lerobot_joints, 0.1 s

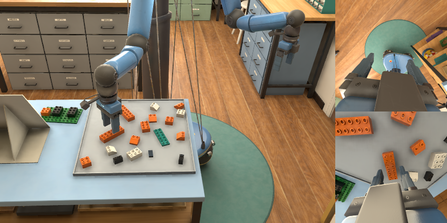R joints 57 19 84 0 -103 -148, 336 -612 920, 0 0 -100, 100 2 0, 48. L joints 0 21 92 0 -113 0, 551 217 983, 0 0 -100, 0 -100 0, 94. Torso joints 771. Base. Camera 1158 -1093 1698, -58 55 -60, 67 74 2
{"right_j1.pos": 57.2, "right_j2.pos": 19.1, "right_j3.pos": 83.6, "right_j4.pos": 0.1, "right_j5.pos": -102.6, "right_j6.pos": -148.2, "right_grip.pos": 51, "left_j1.pos": 0.2, "left_j2.pos": 21.0, "left_j3.pos": 92.3, "left_j4.pos": 0.0, "left_j5.pos": -113.3, "left_j6.pos": -0.2, "left_grip.pos": 100, "t1.pos": 770.5, "forward.pos": 0.0, "left.pos": 0.0, "turn_left.pos": 0.0}

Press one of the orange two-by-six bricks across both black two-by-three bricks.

{"right_j1.pos": 57.3, "right_j2.pos": 18.8, "right_j3.pos": 82.9, "right_j4.pos": 0.1, "right_j5.pos": -101.7, "right_j6.pos": -148.3, "right_grip.pos": 51, "left_j1.pos": 0.2, "left_j2.pos": 21.0, "left_j3.pos": 92.3, "left_j4.pos": 0.0, "left_j5.pos": -113.3, "left_j6.pos": -0.2, "left_grip.pos": 100, "t1.pos": 770.5, "forward.pos": 0.0, "left.pos": 0.1, "turn_left.pos": 0.0}
